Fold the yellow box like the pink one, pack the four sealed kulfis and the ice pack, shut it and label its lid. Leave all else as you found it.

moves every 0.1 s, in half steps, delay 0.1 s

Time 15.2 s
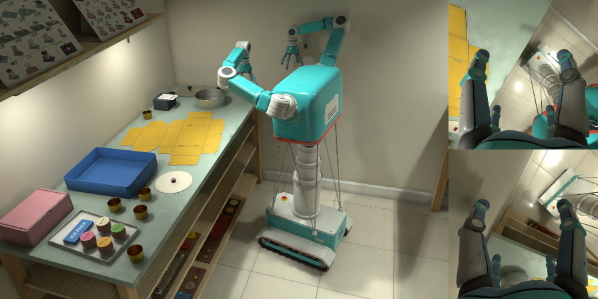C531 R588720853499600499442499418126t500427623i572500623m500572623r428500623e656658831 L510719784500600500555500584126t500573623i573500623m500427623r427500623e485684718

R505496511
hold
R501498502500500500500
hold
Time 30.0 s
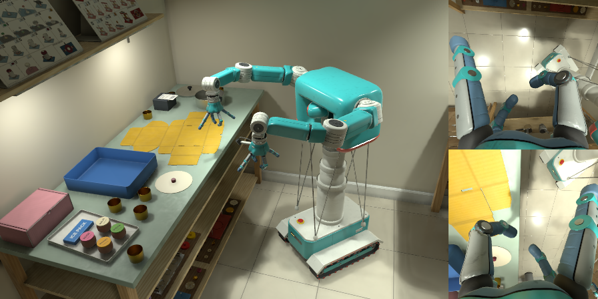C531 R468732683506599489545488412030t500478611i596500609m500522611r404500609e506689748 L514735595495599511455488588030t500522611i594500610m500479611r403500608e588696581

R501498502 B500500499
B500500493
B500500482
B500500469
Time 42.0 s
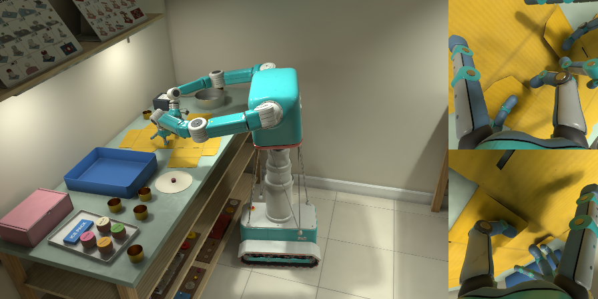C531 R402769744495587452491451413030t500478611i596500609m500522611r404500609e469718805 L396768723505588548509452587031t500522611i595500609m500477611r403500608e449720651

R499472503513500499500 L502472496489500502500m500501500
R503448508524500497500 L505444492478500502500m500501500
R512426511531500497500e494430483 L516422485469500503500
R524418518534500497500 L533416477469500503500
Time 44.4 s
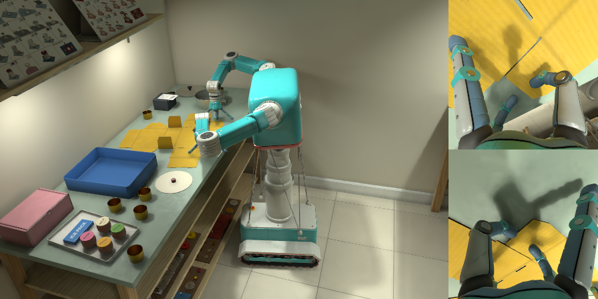C531 R462773774499599488490488401030t500479611i596500609m500522611r404500609e493704845 L452771681501599512510488599030t500522611i595500609m500479611r403500608e463712603

hold
hold
R499504503 L504506502
R498512504 L505514504
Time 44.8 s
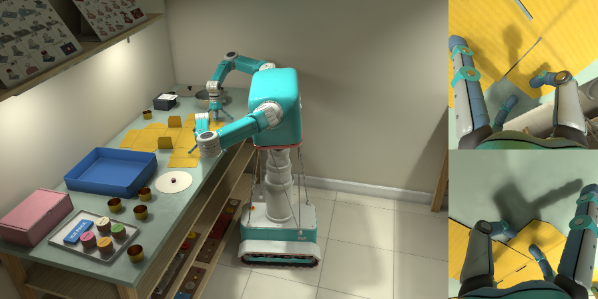C531 R462773774499599488490488401030t500479611i596500609m500522611r404500609e493704845 L452771681501599512510488599030t500522611i595500609m500479611r403500608e463712603

R498512501 L504512502
R500506500 L500506500
R502504499t500499501
hold
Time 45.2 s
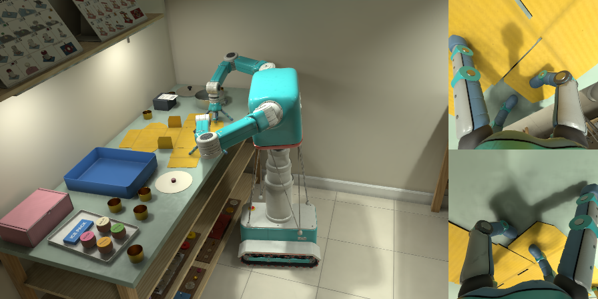C531 R461775775499599488490488401029t500479610i596500609m500522611r404500609e493706845 L453774681501599512510488599030t500522611i595500609m500479611r403500608e463714603

R502502499 Lm500499501
Rt500498502
hold
R501500494t500498503 L503500505
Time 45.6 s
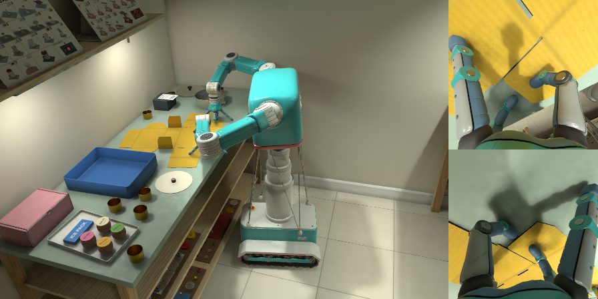C531 R461775775499599488490488401029t500479610i596500609m500522611r404500609e493706845 L453774681501599512510488599029t500522611i595500609m500479610r403500608e463714603

R501500490 L504500510
R500500486t500498503 L503500512m500499502
R500500486 L503500512
R500500488 L504500510m500499502
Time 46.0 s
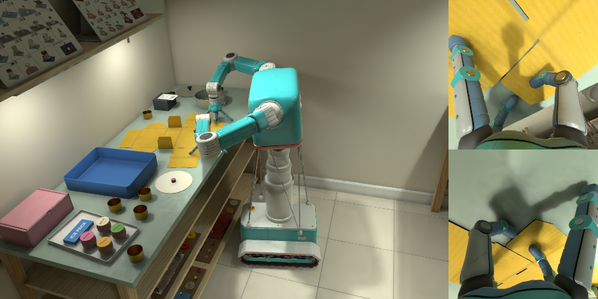C531 R461775773499599488490488401030t500478611i596500609m500522611r404500609e491706844 L453774683501599512510488599030t500522611i595500609m500479610r403500608e462715605

R501500490 L503500508m500499502
L503500505502500499500
hold
Rt500502501
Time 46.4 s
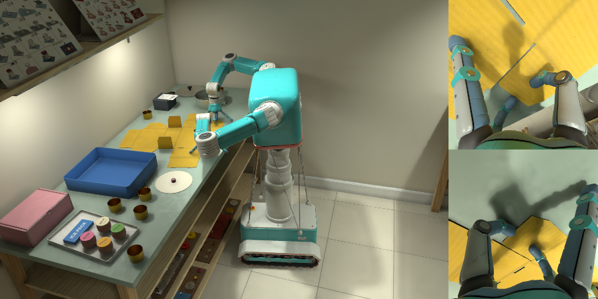C531 R461774772499599489490489401033t500476612i596500609m500522611r404500609e490706843 L453774684501599512510488599032t500522611i595500609m500476611r403500608e462715606

Lm500502501
L502502503
Rt500503500
R500500496 L502500506m500503501
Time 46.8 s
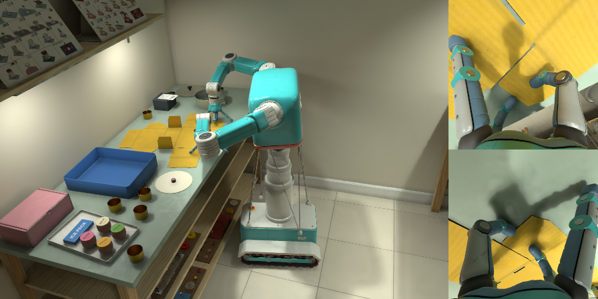C531 R461774772499599489490489401033t500476612i596500609m500522611r404500609e490706843 L453774684501599512510488599032t500522611i595500609m500476611r403500608e462715606

R500496496t500504500 L502496506
R501492494 L502492506m500504500
R501488494t500505499 L502488503m500505499
R501482494t500505498 L502482503m500506498
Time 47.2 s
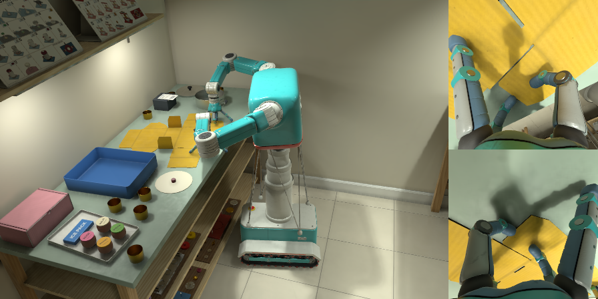C531 R461774772499599489490488401033t500476613i596500609m500522611r404500609e490706843 L453773685501599512510488599034t500522611i595500609m500475613r403500608e461714606

R500476493t500506497 L502476506m500507497
R502472492t500506496 L502472511m500508496
R502472489500500500500 L503472512500500500500m500509496
R500472486504500500500t500506495 L504472514497500502500m500511495
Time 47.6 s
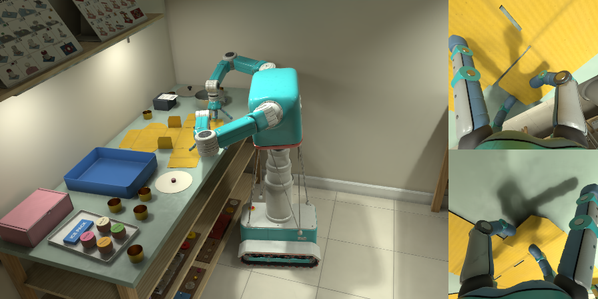C531 R461770771499599488490488401032t500476613i596500609m500522611r404500609e490704843 L453769685501599512510488599035t500522611i595500609m500473614r403500608e461712606

R500474481509498499500 L504474517491500501500m500512494
R499476479514498500500t500507496 L503476519487500501500m500513493
R499478479518500498500t500507496e465476456 L503478524482500502500m500513493
R499480477518500498500 L503480527482502502500m500514493
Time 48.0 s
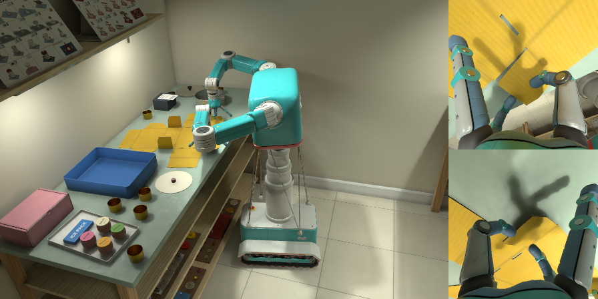C531 R461765769500600495490495401032t500477611i596500609m500522611r404500609e487700839 L454764687500600505509495599035t500522611i595500609m500474613r403500608e458709612

R498484475518500498500t500507497 L503484527482502502500
R498486475518498498500 L503488527484500501500m500514494
R499488472518498498500 L502490529484500501500
R498492471516500499500t500505500 L503492531485500502500m500512497
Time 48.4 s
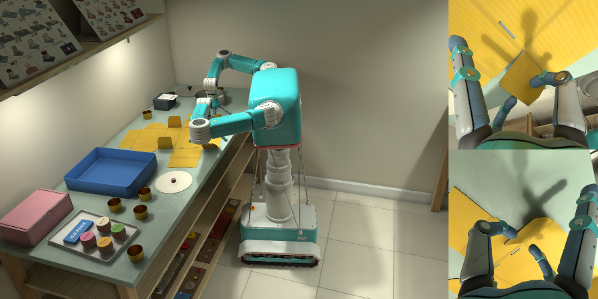C531 R460761765501600510490510401029t500479609i596500609m500522611r404500609e480696829 L454760691499600490510510599031t500522611i595500609m500477609r403500608e453706623

R497494466504500500500t500504501 L504494536496500500500m500510499
R497496462488500500500t500503502 L503498538511500498500m500506502
R496502457475500502500t500501503 L503502541524500497500m500501505
R496506457468500502500 L503504541531500497500m500496508
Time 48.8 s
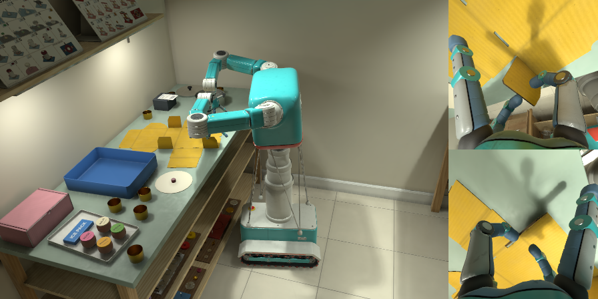C531 R460758759501599513490513401025t500483606i596500609m500522611r404500609e476694822 L455757697499599487510513599019t500522611i595500609m500490602r403500608e450704632

R500510460465500501500t500495507 L501504539536500496500m500491510
R501512461463500502500t500492509 L498506537538500497500m500488511e508524469
R503516465462500503500t500489510 L498510534538500497500m500486510
R505510466460500504500t500493505 L500508533538500497500m500490505
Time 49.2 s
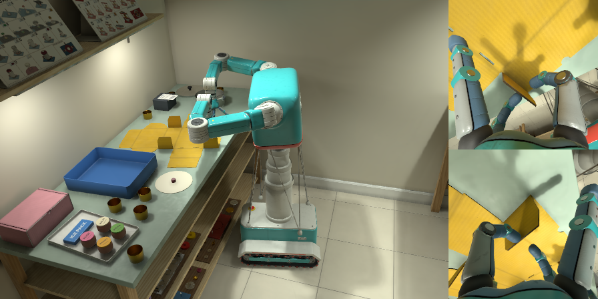C531 R459759750499599489490489401026t500483610i596500609m500522611r404500609e477700826 L455759706501599512510488599024t500522611i595500609m500485610r403500608e451709628

R506512468460500504500t500496502 L501514531538500497500m500493502
R503518472463500505500e521544529 L498518527537500498500
R505522478469500503500t500499500e518538521 L498522523531500497500m500498499
R505524482477500501500t500500499 L499524517523500499500
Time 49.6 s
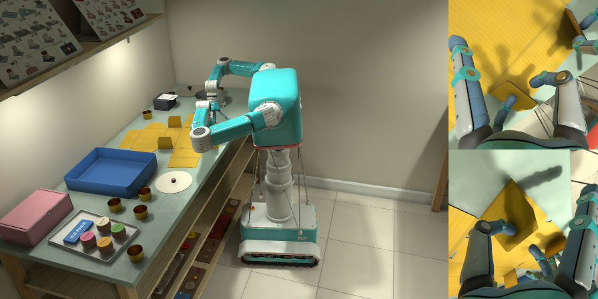C531 R459762743496592462490462408033t500476614i596500609m500522611r404500609e481709833 L455762714504592538509462592034t500522611i595500609m500475615r403500608e454718621

R505528485487500501500t500501498 L500528514514500500500m500501498
R501528487t500502498 L503528512m500502498
R500516493 L503518508
R501504497t500501499 Lm500502499
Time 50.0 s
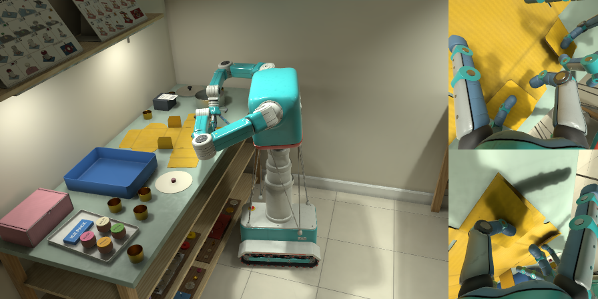C531 R460768739495588452491452413032t500476613i596500609m500522611r404500609e483715834 L454767717505587549509451587034t500522611i595500609m500475613r403500608e456725619

Rt500501499 Lm500502499
Rt500501499
R500494500502500499500 L502494499497500499500m500502500
R501472502513500499500 L501472494488500500500
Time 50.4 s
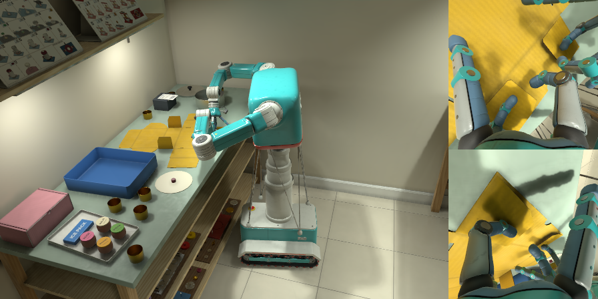C531 R460769739495588452491452413030t500478611i596500609m500522611r404500609e483716834 L455768718505587548509452587031t500522611i595500609m500477611r403500608e456725619

R499444506525498498500t500501500 L499444491478500502500
R490424514529498498500 L496422486469500503500
R479416523531500497500 L492414479466500503500
R467428545529500498500 L477426460471500502500
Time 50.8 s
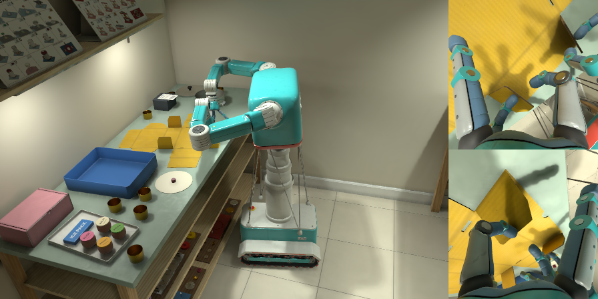C531 R458757741497595468491468406030t500479611i596500609m500522611r404500609e479706829 L454756715503595532509468594030t500522611i595500609m500479611r403500608e453715624

R457448563525500498500t500499500 L460448438475500502500
R454474580518500498500 L447472425482500502500
R453492587512500500500 L442490421487500501500
R458504594509500499500e530494540 L443504415491500501500
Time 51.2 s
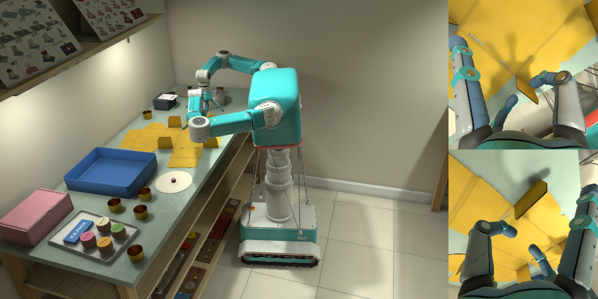C531 R449748756499599484490484402030t500478611i596500609m500522611r404500609e480696829 L444747701502599516510484598030t500522611i595500609m500479611r403500608e453704622

R462506596507500500500 L447508413494500502500
R469510596 L453512409
R474514597 L458514408498500501500
R475516599 L460516407
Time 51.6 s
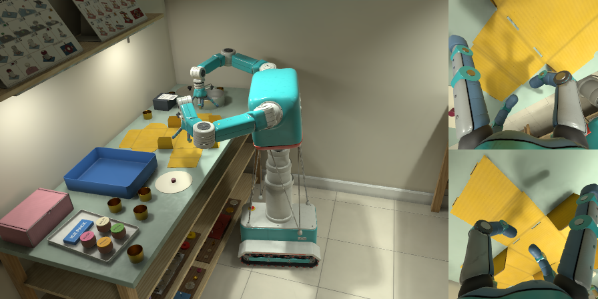C531 R441751777499599488490488401031t500478611i596500609m500522611r404500609e487696838 L433750682501599513510487599030t500522611i595500609m500479611r403500608e459704610

R475518599 L460518407
R477524593 L462524411
R478534585 L465536420
R486556559e514520515 L477556446e519516478
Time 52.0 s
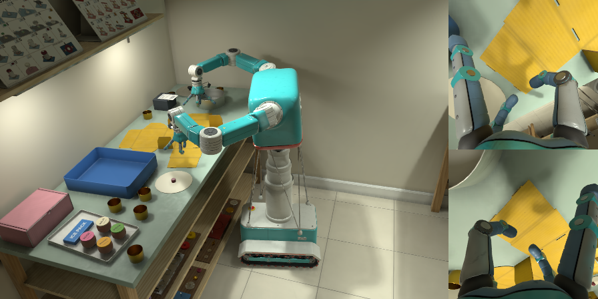C531 R436756798499599488490488401031t500478611i596500609m500522611r404500609e495699846 L424755663501599513510487599030t500522611i595500609m500479611r403500608e466706599

R494574532 L489574471
R499570510 L497568488
R501552502 L501552497
R502526499 L503526501
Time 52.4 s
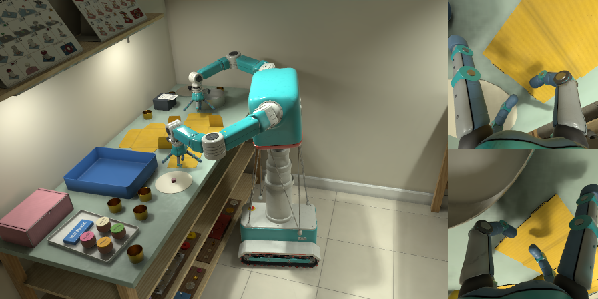C531 R434770804499599488490488401031t500478611i596500609m500522611r404500609e496705848 L421769657501599513510487599030t500522611i595500609m500479611r403500608e469711596

hold
hold
hold
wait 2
R503502501 L498506501
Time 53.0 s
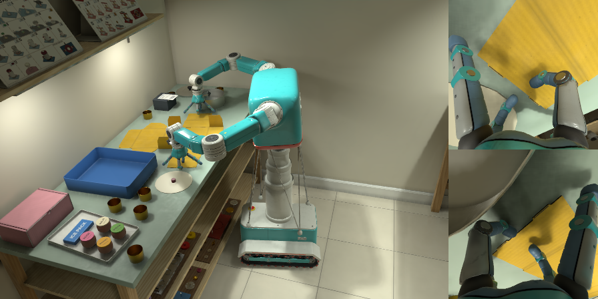C531 R434773804499599488490488401031t500478611i596500609m500522611r404500609e496707848 L421771657501599512510488599030t500522611i595500609m500479611r403500608e469712596

R506508501498502501500 L497514502499502498500
R506510501 L499514503
R503506501 L500506500
Lm500499500
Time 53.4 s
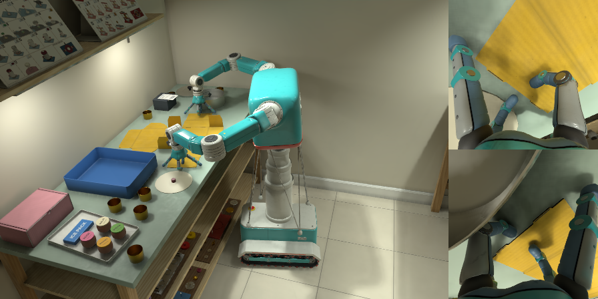C531 R435775805499599487490487401030t500478611i596500609m500522611r404500609e497708849 L420774658502599512510488599030t500522611i595500609m500479611r403500608e468714597

L502504499500500500500
Rt500500501
hold
R501500497 L503502501m500498501
R500500493 L502502506m500498502
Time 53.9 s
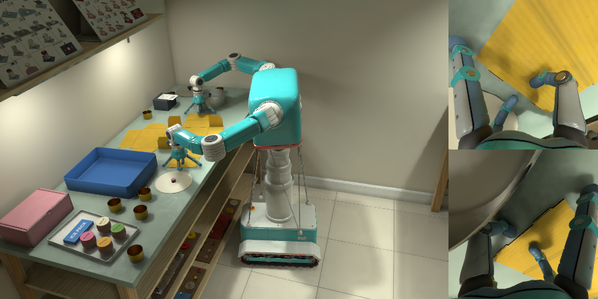C531 R435775805499599488490487401030t500479611i596500609m500522611r404500609e497708849 L420774658501599511510489599029t500522611i595500609m500479610r403500608e468714597

R500500488 L502502511
R501500487 L503500512
R501500487t500499502 L504500514
R500500488 L503500512
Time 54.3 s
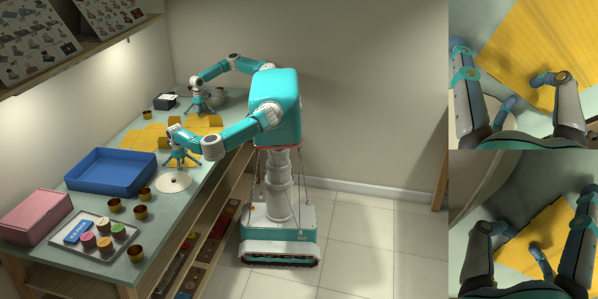C531 R435775803498599488489488401030t500479611i596500609m500522611r404500609e496708848 L420774659501599511510489599031t500522611i595500609m500477611r403500608e467714598

R501500490 L501500509
L502500506m500501501
Rt500501501 Lm500502501
hold
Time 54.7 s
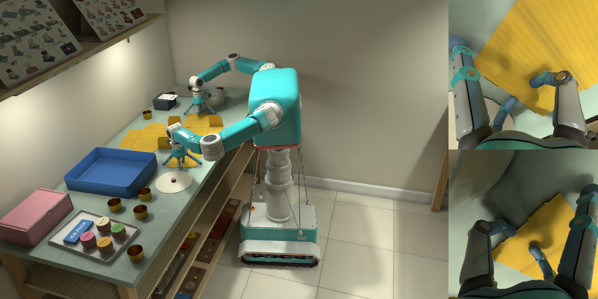C531 R435774802498599488489488401032t500477612i596500609m500522611r404500609e495708847 L421773661501599511510489599033t500522611i595500609m500476612r403500608e466714599

Lm500503500
R501502494t500502500 Lm500504500
L502500506
R500500493t500503500 L503500508m500505500
R500496493 L503496508
R500492493 L503492508m500506499
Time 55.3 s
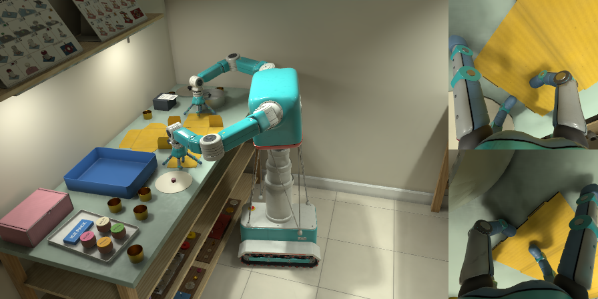C531 R435774802499599488489488401032t500476612i596500609m500522611r404500609e495708847 L421773661501599511510489599034t500522611i595500609m500475613r403500608e466714599

R500486493t500504499 L503486508m500507498
R502478492t500505498 L503480508m500509497
R501470490t500506497 L503472508m500510495
R500468488t500507496 L502468511
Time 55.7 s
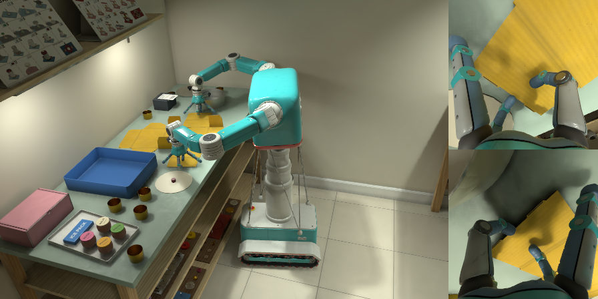C531 R435772801499599488489488401033t500475614i596500609m500522611r404500609e495707847 L421770661502599511510489599035t500522611i595500609m500474614r403500608e466713599

R500468486500498500500 L502468515500500500500m500512494
R501468483504498500500t500508495 L505468518498500501500m500513493
R500470478509500499500t500509495 L504470521492500503500m500514492
R499472477514500500500t500509494 L505472526485502502500
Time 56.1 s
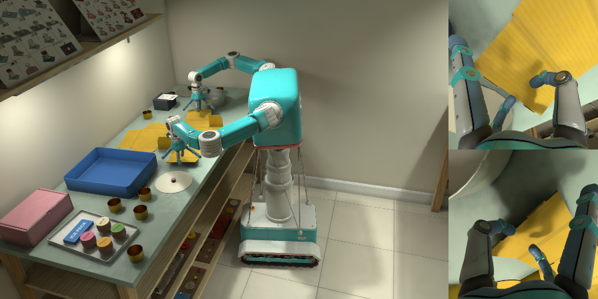C531 R434765800499600491489491401033t500476613i596500609m500522611r404500609e495704847 L421764663501600509510491599035t500522611i595500609m500473614r403500608e465710600

R499476472518498498500t500509495e469478470 L504476528484502501500m500515492
R499480469518498498500t500509495 L505480530484500501500m500515492
R498482468518500498500 L503484531482500502500m500516492
R498484468518500498500 L505484535482502502500
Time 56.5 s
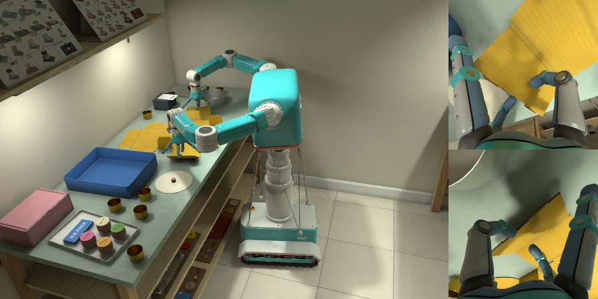C531 R434760796500600504489504401031t500478610i596500609m500522611r404500609e490700842 L421759666499600495510505599033t500522611i595500609m500475611r403500608e461708606

R498488468518498498500 L505488535484502501500m500515494
R498492468517498496500t500506499 L504492533484502501500
R499496472513500499500t500505500 L504496528486500500500m500509499e480488543
R500496478509500499500t500503502 L501498521488500500500m500504502
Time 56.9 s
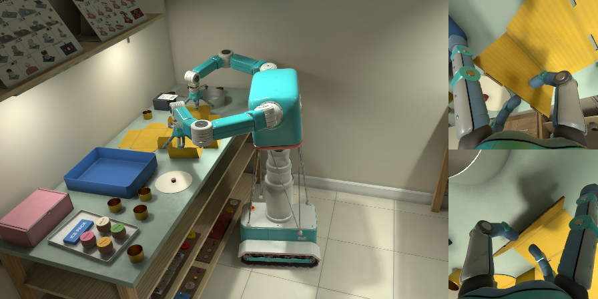C531 R434757791502598518489518402026t500482607i596500609m500522611r404500609e483697835 L422756672498598482510518598022t500522611i595500609m500487603r403500608e456705615

R501492490502500499500 L501492509498500501500m500500505
R502486499494498499500t500500503 L501486497506500498500m500497507
R502486503t500499503 L501486494506500498500m500495507
Rt500496502 Lm500493504
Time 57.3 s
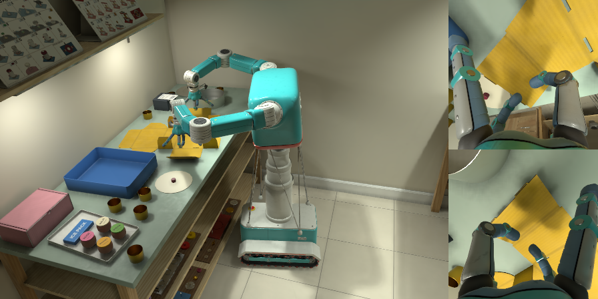C531 R433755789502598518490518402025t500483610i596500609m500522611r404500609e482695832 L422754673498598482510518598021t500522611i595500609m500487609r403500608e455703618

R503496501t500496501 Lm500493502
Rt500496500 Lm500494500
hold
Lm500498500
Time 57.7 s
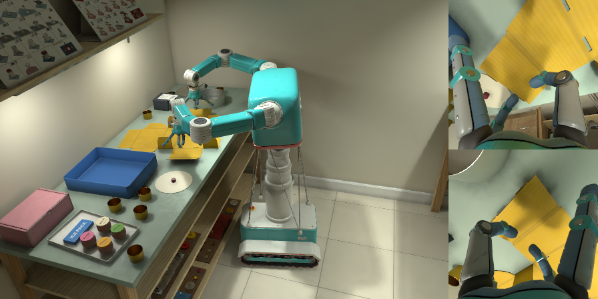C531 R433754790502598517490517402030t500479611i596500609m500522611r404500609e483695833 L422753673498598482510518598029t500522611i595500609m500480611r403500608e455702617

L502498499
L502500499
hold
L502498499
hold
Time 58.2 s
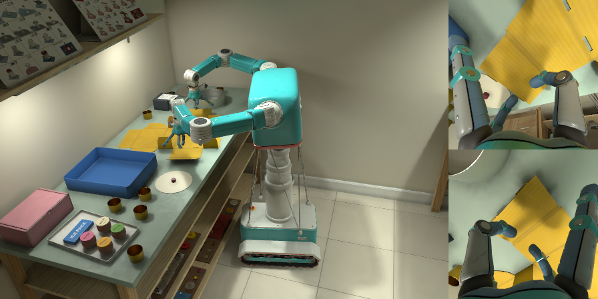C531 R433754790502598517490518402030t500478611i596500609m500522611r404500609e483695833 L422754673498598482510518598030t500522611i595500609m500479611r403500608e455703617

hold
R500476486487502501500 L503474512512500500500
R500454474478502502500 L505452526523500499500
R499448472476500503500 L504446528525500498500
R499456477479500501500 L502456522522500498500
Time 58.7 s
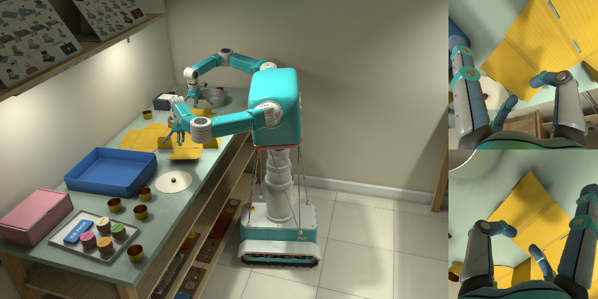C531 R433750787501600509489509401030t500478611i596500609m500522611r404500609e483694834 L422749676499600490510510599030t500522611i595500609m500479611r403500608e456701616

R499474487487500501500 L501474513
hold
L503496501
hold
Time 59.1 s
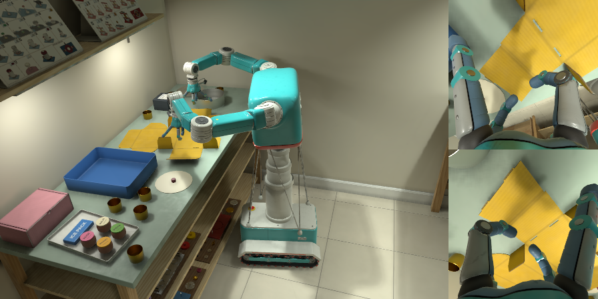C531 R433744783500600499489499401030t500478611i596500609m500522611r404500609e485693835 L422743679500600500510500599030t500522611i595500609m500479611r403500608e456700615

hold
Lt500506505i498500501m500494505r503500503
Lt500520512i491500507m500478513r511500508
Lt500536513i483500511m500465513r519500513
Lt500541507i482500510m500460507r520500512
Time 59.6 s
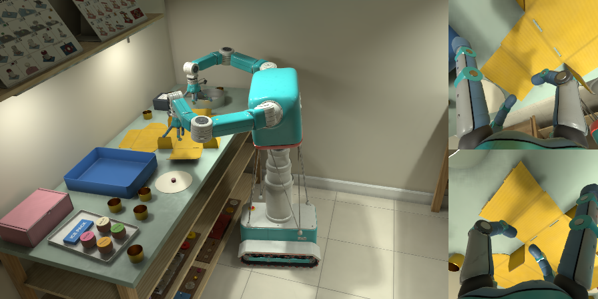C531 R433744783500600499489499401030t500478611i596500609m500522611r404500609e485693835 L422743679500600500510500599045t500530617i591500613m500471618r407500611e456700615

Lt500530500i488500506m500468500
Lt500516497i495500501
Li500500499
Li503500498m500498499
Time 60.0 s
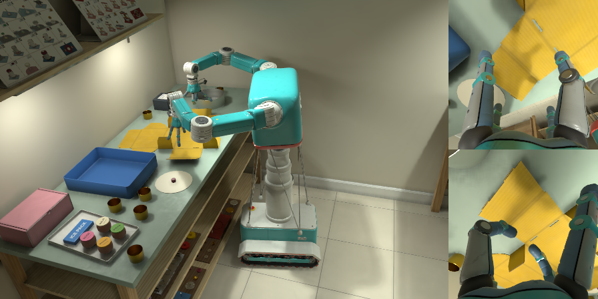C531 R433744783500600499489499401030t500478611i596500609m500522611r404500609e485693835 L422743679500600500510500599126t500571624i570500626m500429624r426500623e456700615

Li504500497
Rt500494505i497500502m500506505r503500502 Li504500497r501500500
Rt500480513i490500508m500522513r510500508 Li504500497
Rt500464513i482500512m500535513r518500512 Li504500497
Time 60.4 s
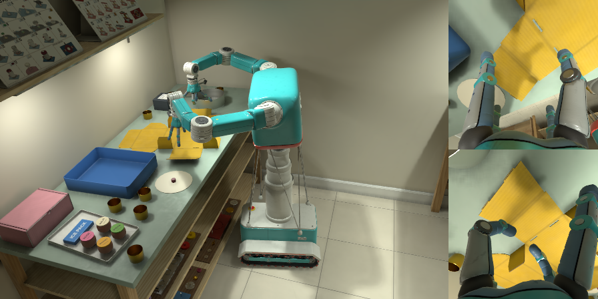C531 R433744783500600499489499401037t500474614i594500610m500525614r406500611e485693835 L422743679500600500510500599126t500573623i568500626m500428623r427500623e456700615

Rt500459506i480500511m500539506r519500511 Li504500497
Rt500469500i485500508m500531500 Li504500497
Li504500497
Rr503500501 Li504500497
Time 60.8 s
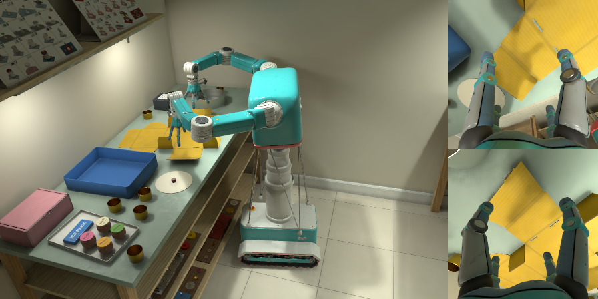C531 R433744783500600499489499401125t500430624i574500622m500568624r425500622e485693835 L422743679500600500510500599126t500573623i568500626m500427623r427500623e456700615

Rt500499499 Li505500497
R503498498t500504499i495500500m500497499r505500500 L501496502500496500500t500495500i500500497m500504500r505500500
R510498494500494500500t500512500i488500500m500488500r513500501 L492498510500474500500t500487500i493500497m500512500r512500500
R516498488500488500500t500512500i489500500r513500501 L483498518499450498500t500488500i492500497r512500500
